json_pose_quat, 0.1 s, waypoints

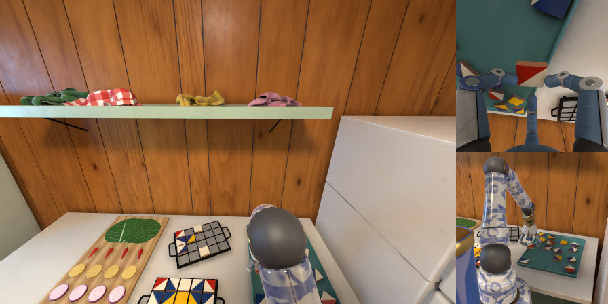R 537 42 65, 23 2 -97, 27 96 9, 40, tips 0 -34 134, 25 16 134, -18 10 130. Base. Camera 33 154 768, 94 3 -35, 4 -100 0
{"arm": {"position": [0.537, 0.042, 0.065], "rotation": [0.114, 0.140, 0.983, 0.027], "gripper": 0.040, "thumb": [0.000, -0.034, 0.134], "index": [0.025, 0.016, 0.134], "middle": [-0.018, 0.010, 0.130]}, "base": [0.000, 0.000, 0.000]}

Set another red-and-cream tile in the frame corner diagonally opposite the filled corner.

{"arm": {"position": [0.585, 0.105, 0.065], "rotation": [0.110, 0.098, 0.988, 0.037], "gripper": 0.026, "thumb": [0.000, -0.028, 0.132], "index": [0.021, 0.009, 0.131], "middle": [-0.019, 0.011, 0.130]}, "base": [0.000, -0.001, 0.000]}
